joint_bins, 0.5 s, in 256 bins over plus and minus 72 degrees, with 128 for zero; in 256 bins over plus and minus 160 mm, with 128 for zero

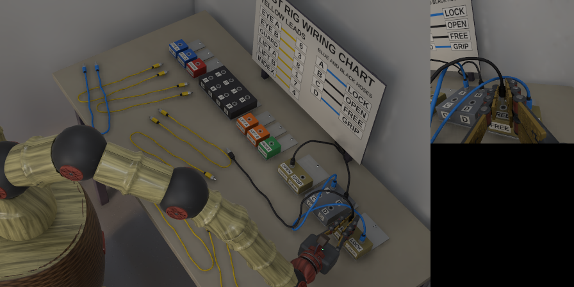R joints 21 60 41 46 112 67 31, 874 -73 89, 78 62 -14, 62 -78 1, 13. Torso joints 311. Base. Camera 354 -866 1502, 11 62 -78, 99 -17 1

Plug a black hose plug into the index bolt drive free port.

128 131 127 126 128 128 127 0 128 128 128 128
